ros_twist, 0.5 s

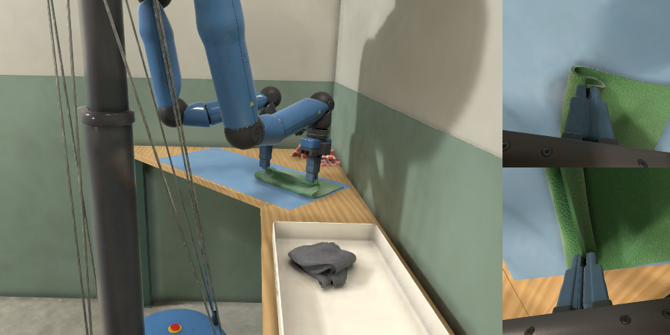R 454 -106 856, -10 -2 -99, 96 25 -10, 4. L 404 92 855, -9 -6 -99, 96 24 -11, 4. Base. Camera -309 -1081 1241, 47 84 -28, 87 -49 2

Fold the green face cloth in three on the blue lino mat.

right_twist: {linear: {x: 0.008, y: 0.001, z: -0.015}, angular: {x: -0.01, y: 0.04, z: 0.00}}
right_gripper: {position: 0.006}
left_twist: {linear: {x: 0.007, y: 0.001, z: -0.015}, angular: {x: 0.00, y: 0.05, z: -0.01}}
left_gripper: {position: 0.000}
cmd_vel: {linear: {x: 0.000, y: 0.000}, angular: {z: 0.000}}
